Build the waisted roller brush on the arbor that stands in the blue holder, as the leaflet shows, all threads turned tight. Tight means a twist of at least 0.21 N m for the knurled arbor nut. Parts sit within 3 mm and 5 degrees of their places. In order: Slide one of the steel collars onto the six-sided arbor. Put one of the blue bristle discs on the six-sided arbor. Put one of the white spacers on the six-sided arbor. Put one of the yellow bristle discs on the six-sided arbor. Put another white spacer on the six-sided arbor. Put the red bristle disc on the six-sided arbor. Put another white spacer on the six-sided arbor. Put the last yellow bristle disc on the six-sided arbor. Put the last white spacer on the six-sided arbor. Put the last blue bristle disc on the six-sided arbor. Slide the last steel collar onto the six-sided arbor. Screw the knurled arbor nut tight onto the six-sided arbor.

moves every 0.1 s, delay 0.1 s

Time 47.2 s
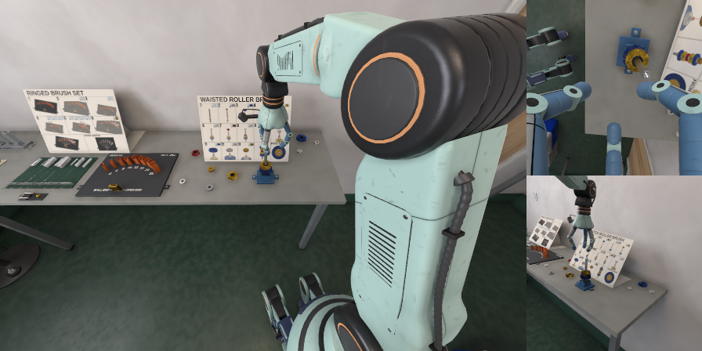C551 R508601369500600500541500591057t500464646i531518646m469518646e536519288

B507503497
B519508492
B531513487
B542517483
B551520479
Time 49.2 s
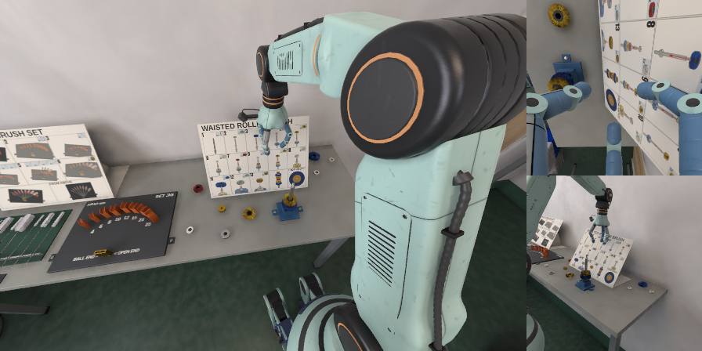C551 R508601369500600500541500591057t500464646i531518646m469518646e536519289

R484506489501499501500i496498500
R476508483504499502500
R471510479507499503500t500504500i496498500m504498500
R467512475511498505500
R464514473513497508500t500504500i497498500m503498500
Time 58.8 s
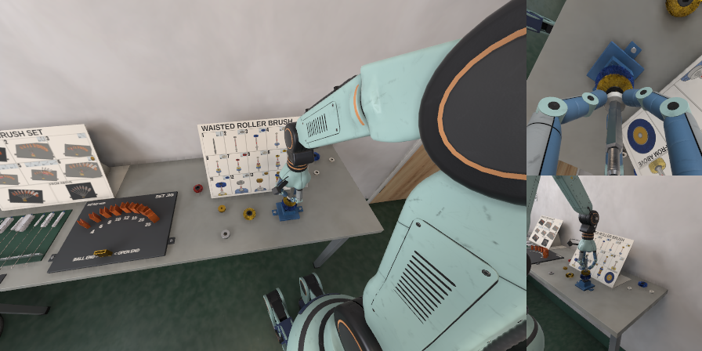C551 R525630336501600500472500596020t500482646i516509646m484509646e542512272

Rt500501499i498499499m502499499
R500501500t500499500i501501500m499500500
Rt500497500i502502500m497501500
Rt500495500i504502500m496503500
hold
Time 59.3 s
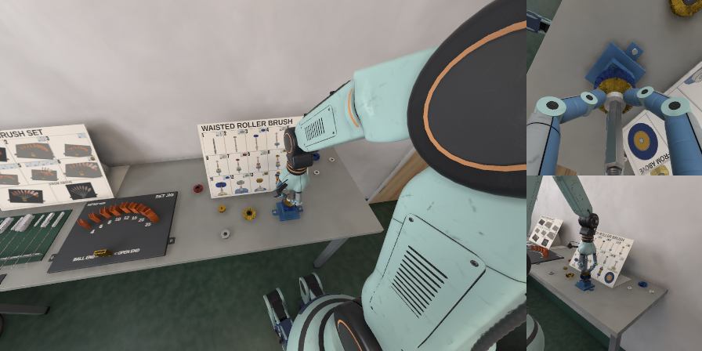C551 R525633336500600500472500596023t500481646i518510646m483509646e541512274

Rt500497500m497502500
Rt500498500i501501500
hold
Ri501501500
Rt500499501
hold
Rm499500500
R500498500t500494500i505503501m494504501
R500489500t500490500i509505501m490506501
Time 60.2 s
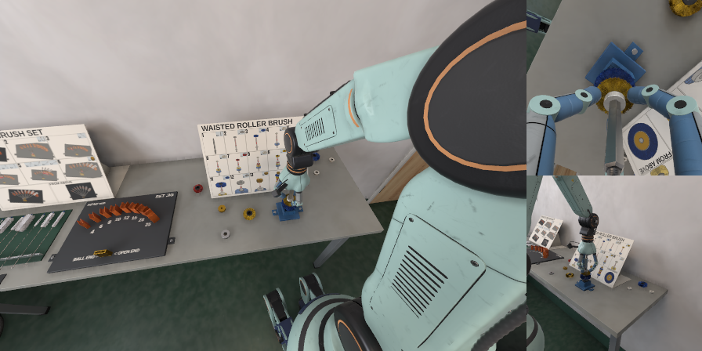C551 R525633336500600500472500596034t500475647i522513646m479512646e541512274

R500479500i508505500m491505500
R501469500
R501460500
R499452500
R497449500500499500500
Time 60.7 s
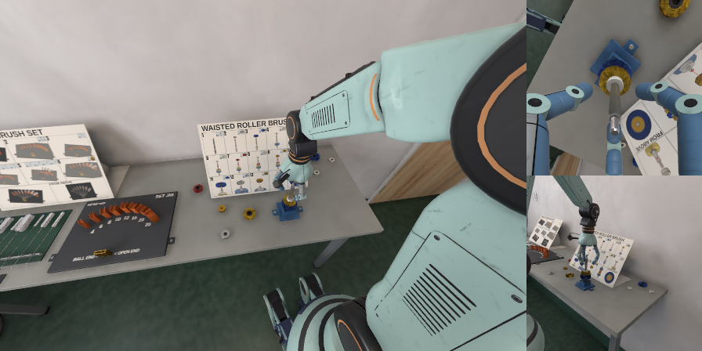C551 R526619337500600501472499596054t500465647i530518646m469517646e543510265

R491449500502498501500
R482453500505497502500
R467467499508495503500
R454483499510495505500
R449501499513494507500
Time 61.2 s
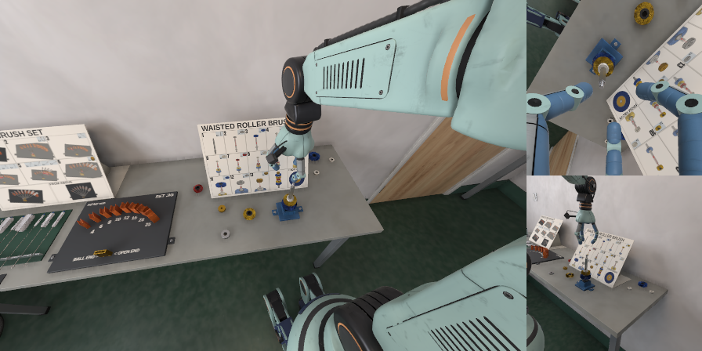C551 R517595337498600508468491594055t500465647i530518646m469518646e547508253

R450513499514494509500
R450519498514493511500
R451521499513493511500
R451521499511493510500
R449522499510492509500
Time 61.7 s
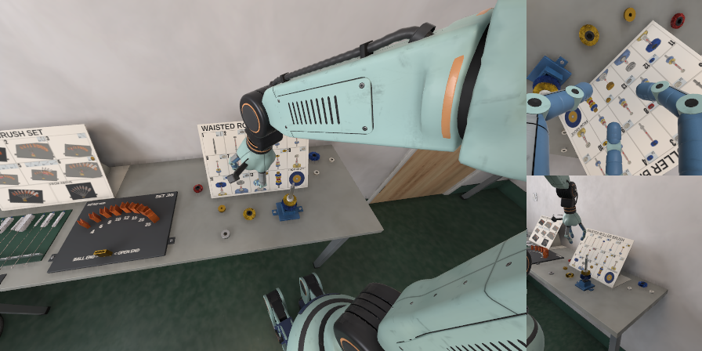C551 R490600337481593531461464585055t500465647i530518646m469518646e550508254

R450522500507492507500
R450522501503492504500
R449523503500492501500
R449523505497492498500
R449522507494492495500
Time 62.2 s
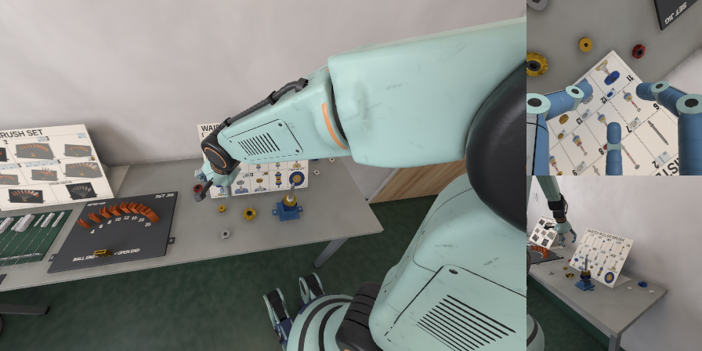C551 R462611338469588536453453574055t500465647i530518646m469518646e538511267

R450522511492492492500
R452522517491493489500
R456521523490494488500
R467519534490494488500
R478519543490494488500
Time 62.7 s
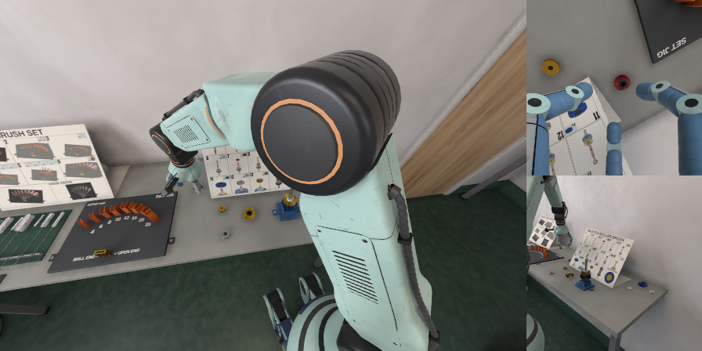C551 R436623346481597518437474573055t500465647i530518646m469518646e511527287

R488526541491495489500
R493536535493496491500
R496539522496497495500
R499537511498497497500
R500529504
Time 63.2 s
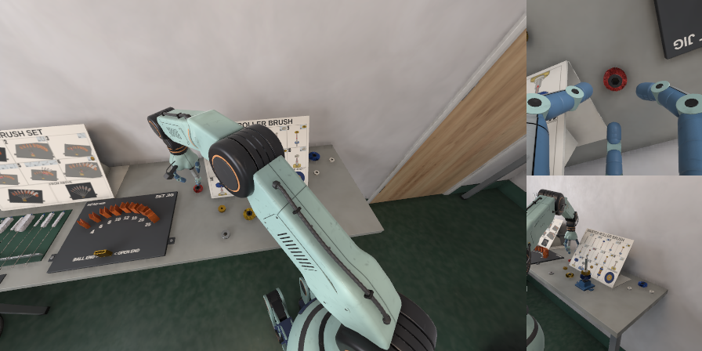C551 R430639364499600501428498569055t500465647i530518646m469518646e493558305

R500522502500500500500
R500512501
hold
R500500500
hold
R500501500
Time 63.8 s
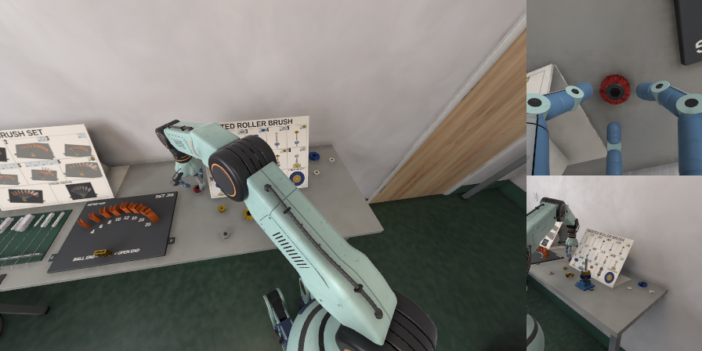C551 R430649365500600500427500568055t500465647i530518646m469518646e491564308

R499507498
R498512497
R499513498
R500511499
R500506500
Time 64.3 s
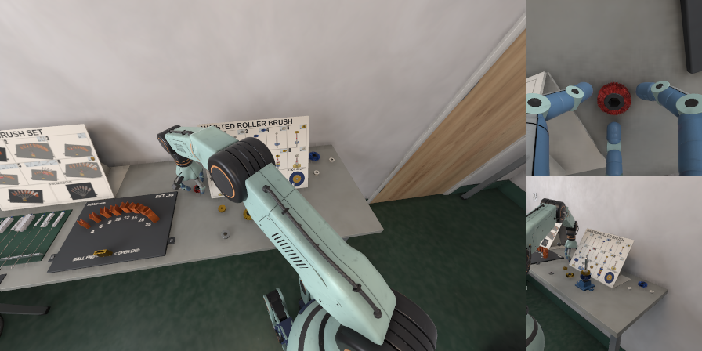C551 R430654364500600500427500568055t500465647i530518646m469518646e491565308

R500502500
hold
Rt500507500i496497500m505497500
Rt500513500i490494500m510494500
Rm510494500
Rt500506500i495497500m504498500
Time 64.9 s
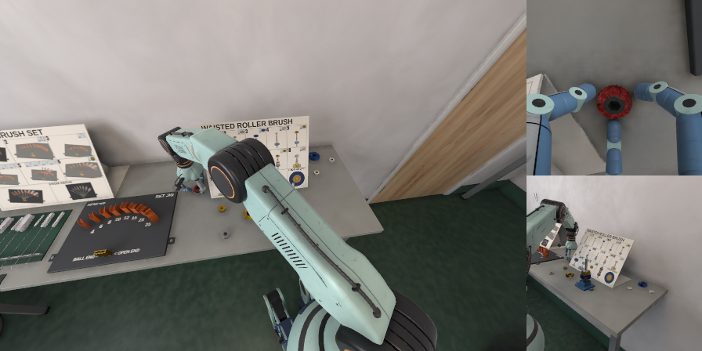C551 R430655364500600500427500568045t500471647i527516646m473515647e490566308

Ri499499500
Rt500506497i494496497m506497497
Rt500510496i489493495m512493495
Rt500512495i486492494m515492494
Ri486492494
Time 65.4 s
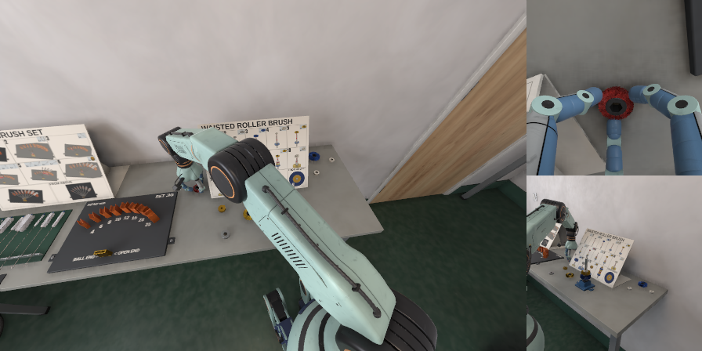C551 R430655364500600500427500568035t500477647i523513646m477513646e490566308

hold
hold
R500489500
R500477499
R501467498501500501500
R502461495503501503500
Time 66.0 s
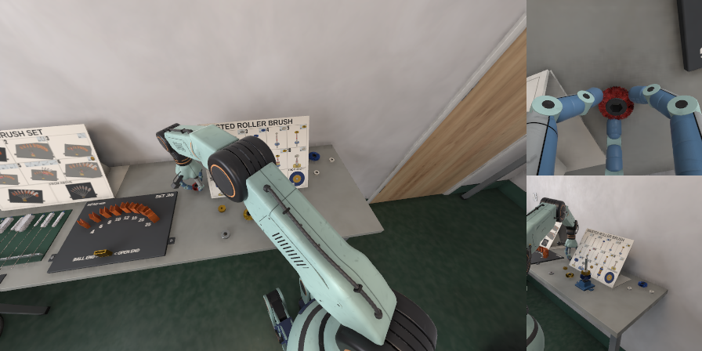C551 R430650364500600500427500568034t500477646i523513646m477513646e491563307

R506455489506501506500
R511454481508501509500
R517462470510501511500
R523474463512502513500
R533482464512502513500
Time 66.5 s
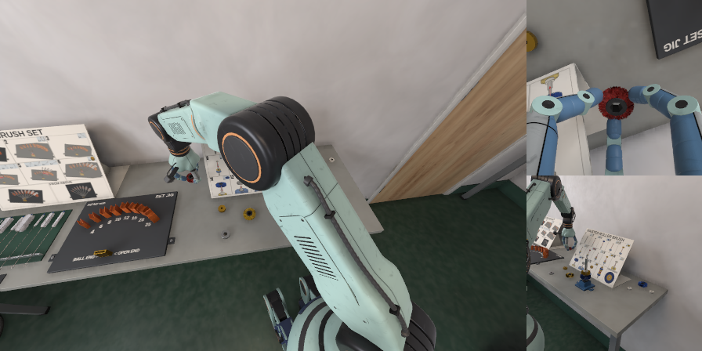C551 R434628356487598513429481568034t500477646i523513646m477513646e504537295

R542486470512501512500
R548488478510501510500
R551487482508502508500
R550486487506503503500
R552486491503503499500
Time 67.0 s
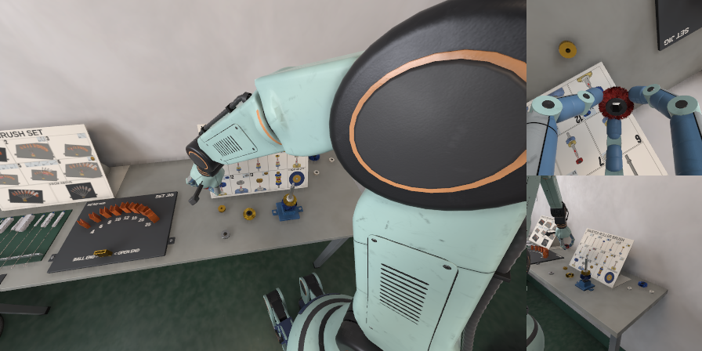C551 R455619342467588534439453563034t500477646i523513646m477513646e530514274

R552486494498503494500
R551485496494503491500
R550485498490503489500
R549485499487502487500
R548485500485502487500
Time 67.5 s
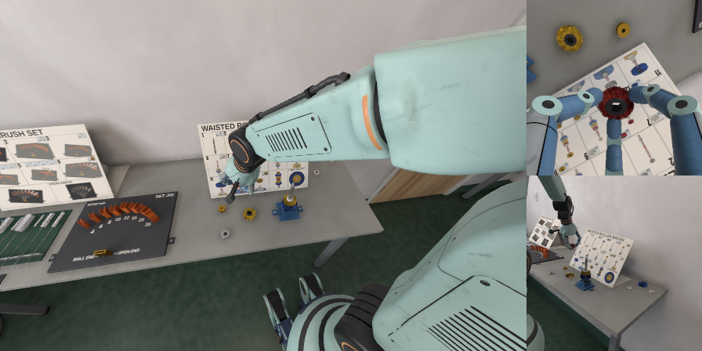C551 R484611338477592532438461568034t500477646i523513646m477513646e545509261

R547486500485502488500
R549485500485502489500
R548485500486502491500
R543487500489501493500
R538489500492500495500
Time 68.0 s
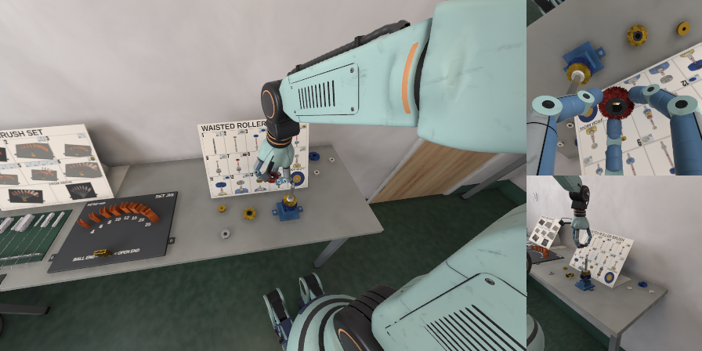C551 R511603337496600508436491576034t500477646i523513646m477513646e546508258

R531492499
R521494500498500499500
R511496500
hold
hold
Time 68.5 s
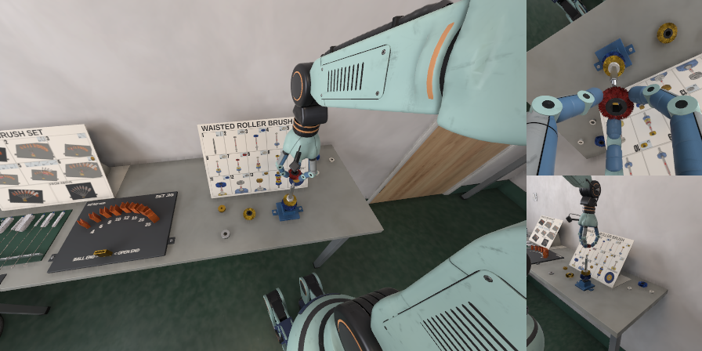C551 R525599336499600501436499577034t500477646i523513646m477513646e546508256

hold
R501507501
R501513501500499499500t500510496i485493494m514493494
R501516501500498500500
R501517501500498500500
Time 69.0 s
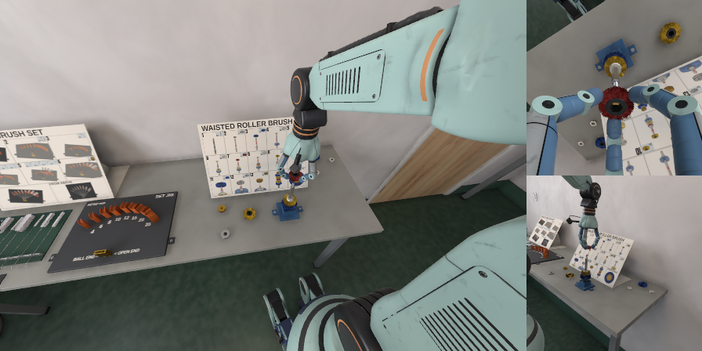C551 R526602336500600500435500576034t500477646i523513646m477513646e546508258

R501517501
R500513501
R500512500
R500511499
R500511500
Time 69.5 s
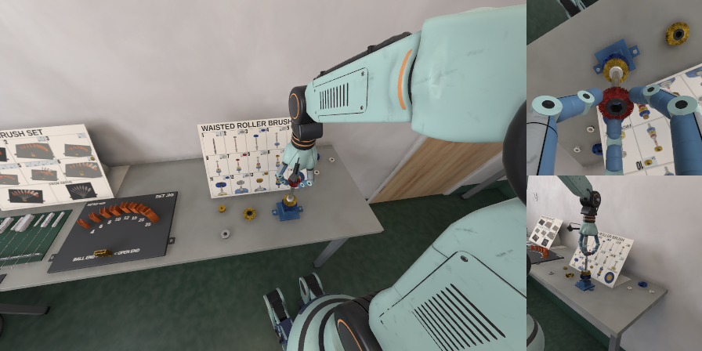C551 R526610336500600500434500575034t500477646i522514646m477513646e545509261

R500511500
R500511500
R500512500
R500515500
R500518500
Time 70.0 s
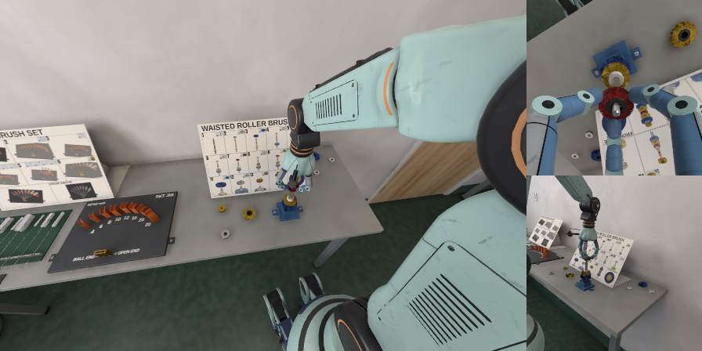C551 R526616337500600500434500575034t500477646i522514646m477513646e544509264

R500520500
R500521500
R500519500
R500515500
R500511500
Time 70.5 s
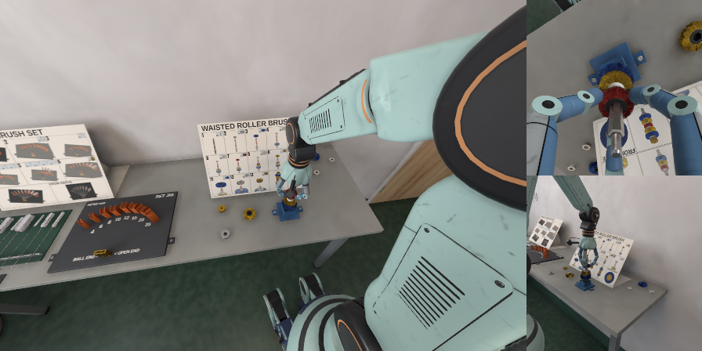C551 R526627336500600500434500575034t500477646i522514646m477513646e542511270

R500508500t500507497i489494495m511496496
Rt500502499i496498499m504498499
R500501500t500499500i501501500m499500500
Rt500497500i503502500m497501500
Rt500495500i504503500m496503500
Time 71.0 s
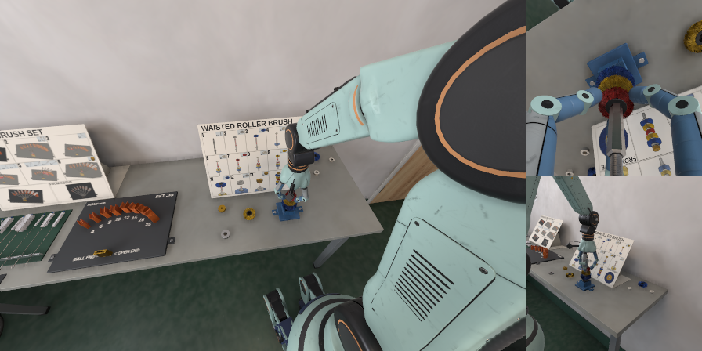C551 R526630337500600500434500575036t500476646i523514646m476513646e542512272

Rt500491500i506503500m494504500
Rt500493500i503501500m497502500
R500500500t500496500
hold
hold
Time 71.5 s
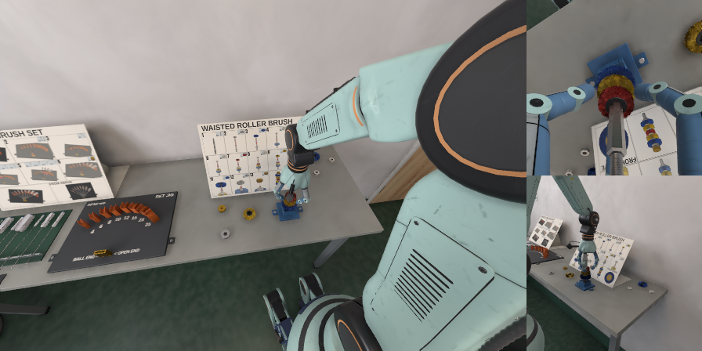C551 R526631337500600500434500575050t500467646i528517646m471516646e542512272

R500490500t500499500
R500478500
R500468500
R501461500t500505500i496498500m504498500
R503454502500498500500t500505500
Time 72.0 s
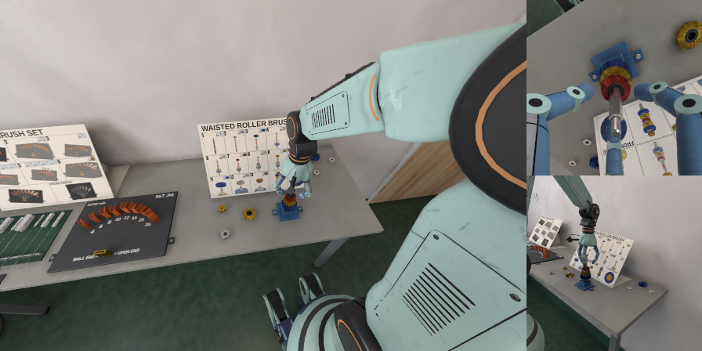C551 R526620337500600501434500575050t500467646i528517646m471516646e543510267

R508453505500497500500t500505500m504498500
R521460512503494501500t500503499i497498499m504498499
R534473519506491501500t500500501i501500500m501500500
R541487523509489500500t500504499i495497499m505497499
R543497526511487498500t500499500i501500500m499500500
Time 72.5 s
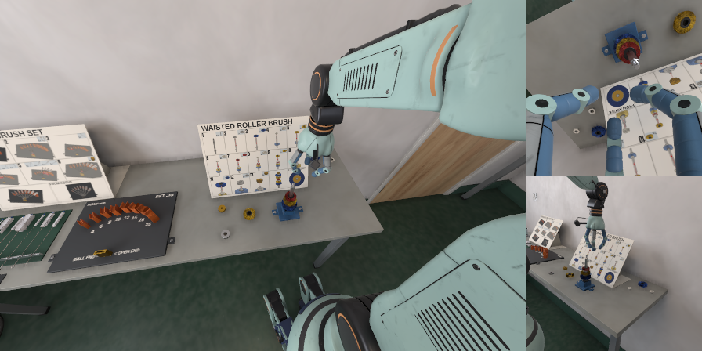C551 R537600343499600507426494567040t500472647i524514646m476514646e545508257

R540507530512486497500t500499500i500500501m499500501
R536515533511486496500m498501501
R530522537508485495500
R523527539504485494500
R518532540500485495500
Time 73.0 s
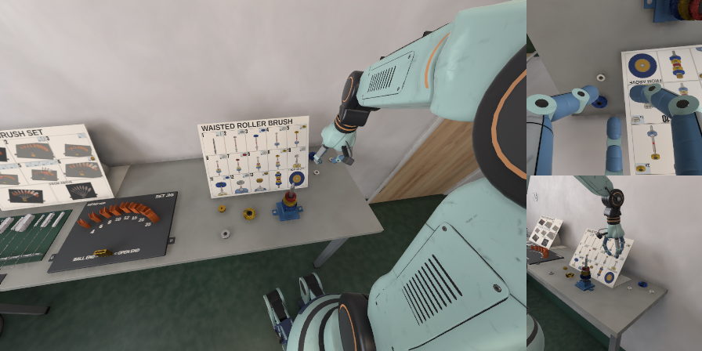C551 R556606360500597524411489544040t500472647i524514647m476514647e545509265

R515536539496484496500
R512539537492485497500
R509541533490486497500
R508545528490487498500
R506547522490489499500
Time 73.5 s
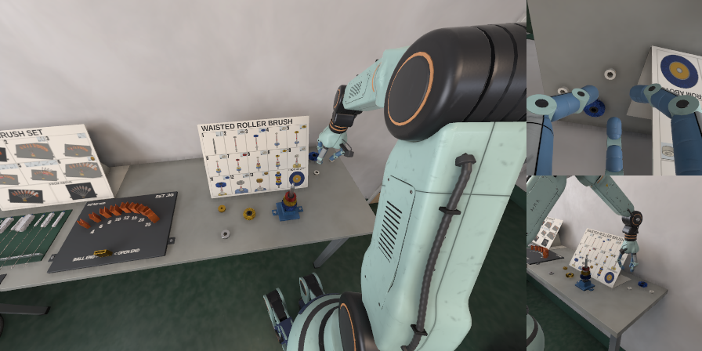C551 R564626379501599511402499518040t500472647i524514647m476514647e550521294

R504545514492491500500
R502540508495493500500
R501531504
R500522501500499500500
R500512500
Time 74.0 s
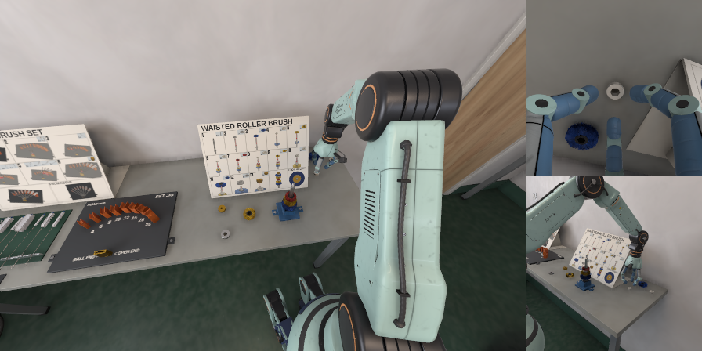C551 R566647385500600500400500505040t500472647i524514647m476514647e553536313

R500504500
hold
hold
R499504502
R498509503
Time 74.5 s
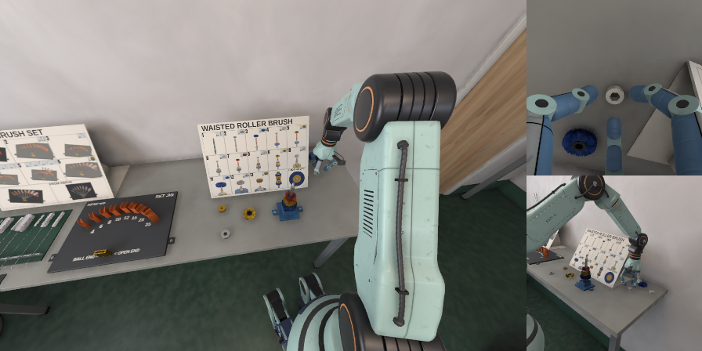C551 R566649385500600500400500505040t500472647i524514647m476514647e553538314

R498512503
R499512502
R500511501
R500508500
R500504500
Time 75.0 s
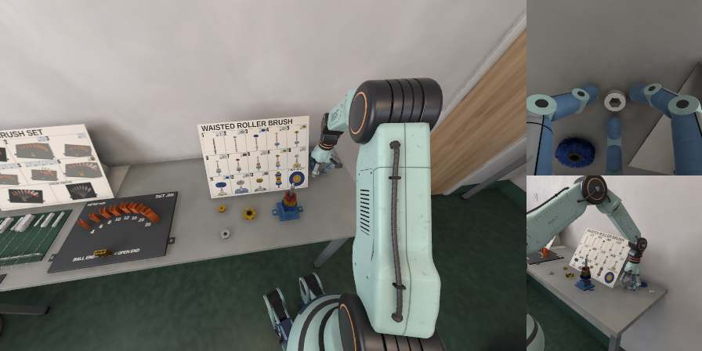C551 R565655386500600500400500505040t500472647i524514647m476514647e553541317

hold
Rt500506500i494497500m505497500
Rt500512500i489494500m510494500
Rt500512500i489494500m511494500
Rt500502499i496498498m504498498
Rt500505497i493495496m507496496
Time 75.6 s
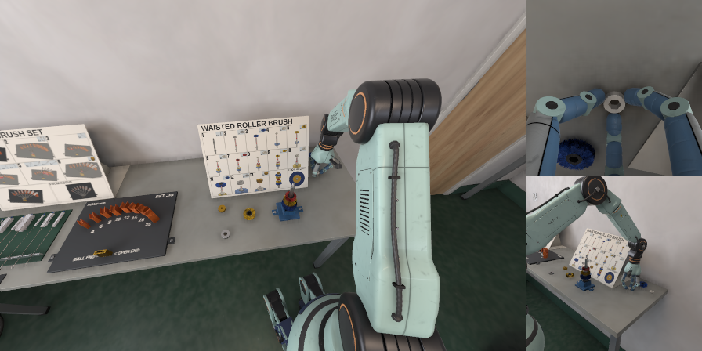C551 R565655386500600500400500505022t500481647i517510647m483510647e553541317

Rt500506497i491495495m509495495
Ri493496497m507496497
hold
hold
R500489500i494495497
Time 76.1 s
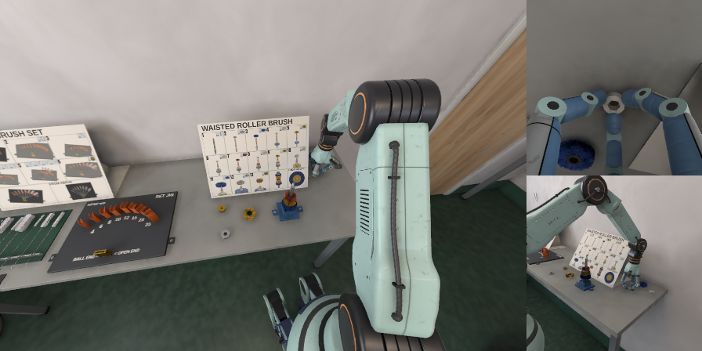C551 R565656386500600500400500505020t500482646i515509646m484509646e553541317

R500477500
R499466498502503500500
R498458497504507500500
R496452494507511500500
R494450491510513501500
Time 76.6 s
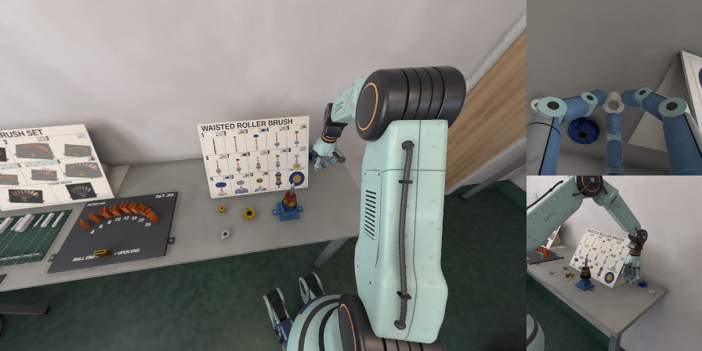C551 R564642386500600503401500510020t500482646i515509646m484509646e552534310

R490451487511514501500
R487454483510515502500
R482460477508515503500
R478466471506516504500
R474472466502517505500
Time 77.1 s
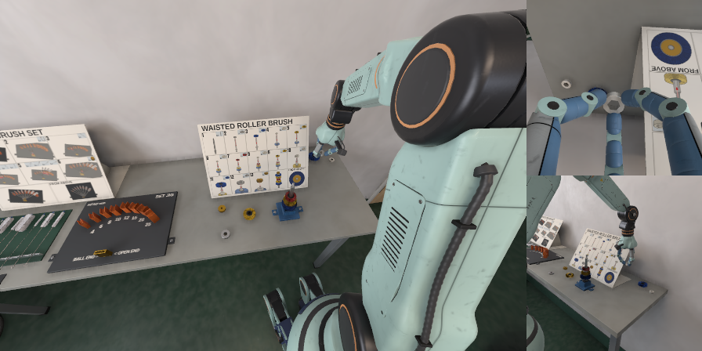C551 R558616378501598522407493536020t500482646i515509646m484509646e548517287

R471478462497517506500
R469484462492516505500
R469488462489516503500
R469491462487514502500
R469492462487513501500
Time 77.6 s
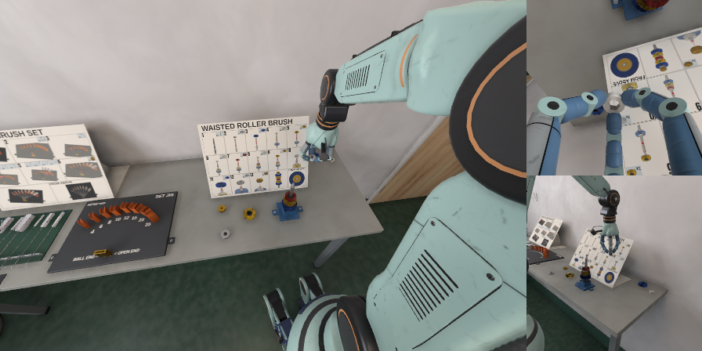C551 R542605358500599516424489564020t500482646i515509646m484509646e544510267

R471494464490511500500
R474496468493508500500
R480498475495504500500
R486498482497502500500t500506497m506495497
R492499490
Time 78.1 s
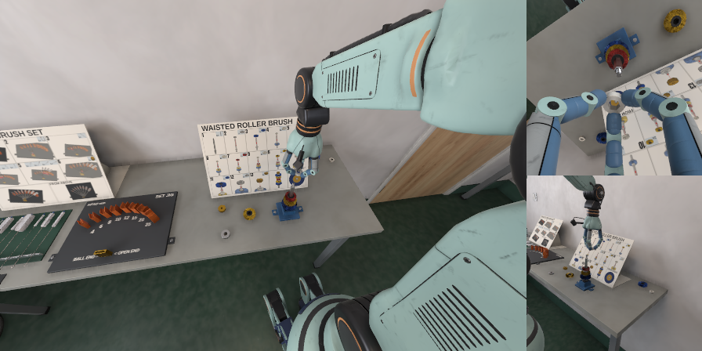C551 R528602340501600502436499577020t500482646i515509646m484509646e545508260

R497500497
hold
hold
R499505500499496501500
R499510500500491501500
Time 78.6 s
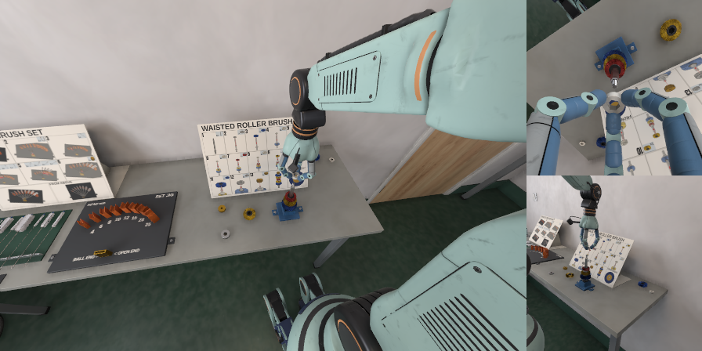C551 R526602337500600500437500578020t500482646i515509646m484508646e545508258

R499512501500489500500
R499512500500489500500
R500512500500493500500
R500512500
R500512500
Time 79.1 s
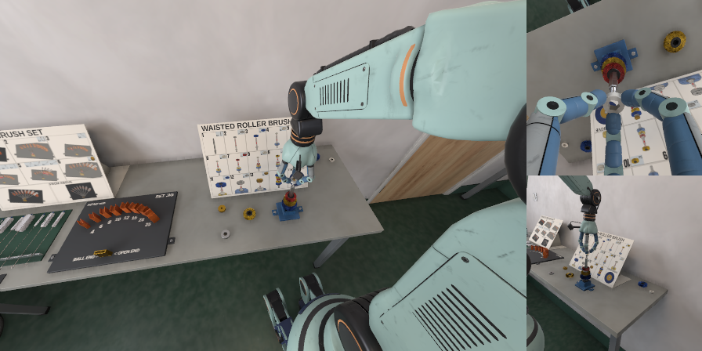C551 R525608337500600500425500566020t500482646i515509646m484508646e545509261

R500512500
R500511500
R500511500
R500513500
R500514500
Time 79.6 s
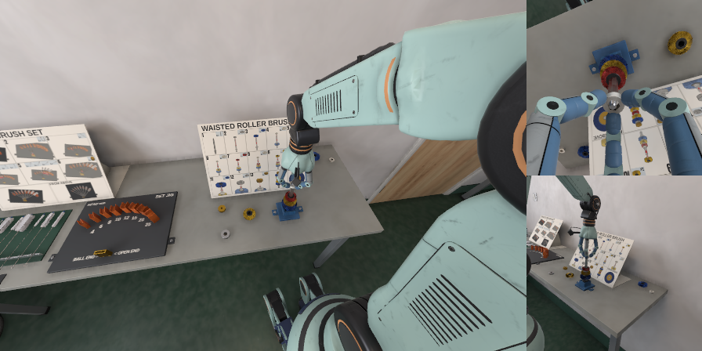C551 R525614337500600500425500566020t500482646i515509646m484508646e544509264

R500516500
R500518500
R500519499
R500517500
R500513500
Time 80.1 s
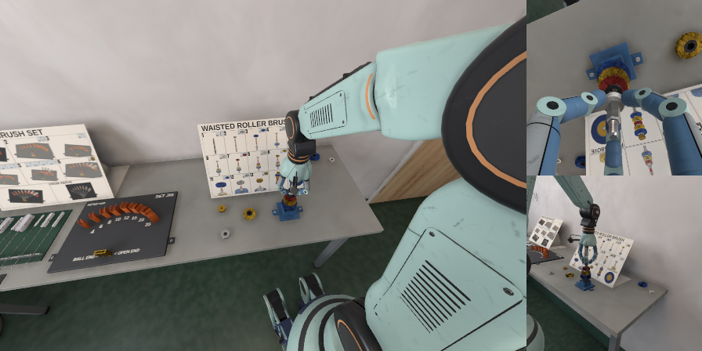C551 R525624337500600500425500566020t500482646i515509646m484508646e543510269

R500509500t500505498i496497498m505497498
Rt500502499i499499499m502499499
R500502500t500499500i501501500m499501500
Rt500496500i503502500m497502500
Rt500495500i504502500m496502500
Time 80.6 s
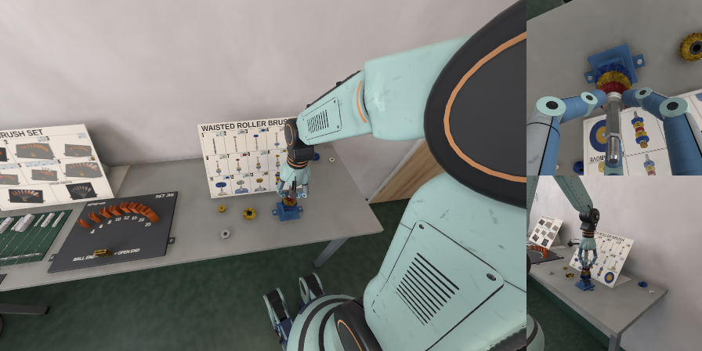C551 R525627337500600500425500566021t500481646i516509646m483509646e542511271

hold
Rm496502501
Ri504502501
Ri503502502
Ri503502502
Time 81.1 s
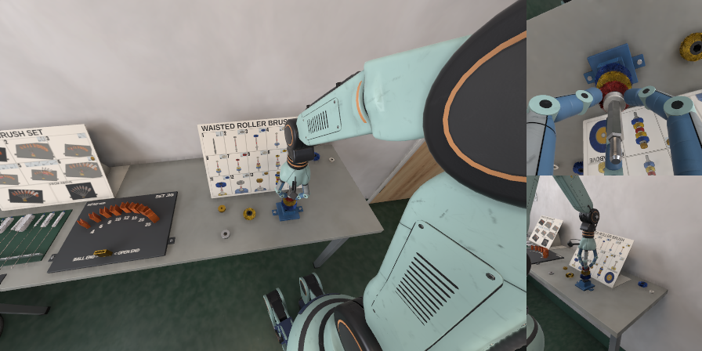C551 R525628337500600500425500566029t500476646i518510645m480511646e542511271

hold
hold
Ri503502502
R500495500t500487501i516510502m489507501
R500486500t500484501i522513502m487508501
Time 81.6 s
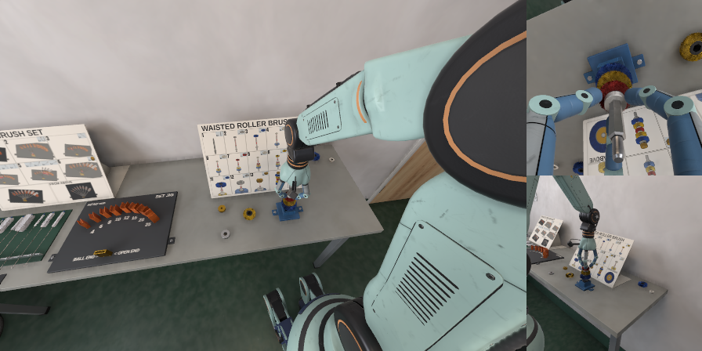C551 R525628337500600500425500566030t500476646i519511645m479511646e542511271

R500474500i516510500m488508500
R500465500i505503499
R498458500i498499499
R494453500
R482459498
